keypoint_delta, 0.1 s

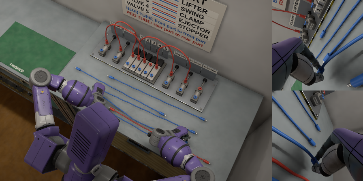R 208 1436 405, 45 84 -30, 64 -7 77, 1, tips 12 35 124, 16 58 126, 7 44 66, -10 41 58. L -273 1434 685, -49 84 25, -37 7 -93, 1, tips 13 -35 125, 17 -59 127, 7 -44 65, -10 -41 58. Base. Camera 1482, -3 90 44, 100 3 0

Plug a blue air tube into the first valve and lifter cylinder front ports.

R512470493475518520470518512t503513496i502486495m500500498r500501499 L488471509530517486524518478t503487496i502514495m500500499r500499499 B500500500
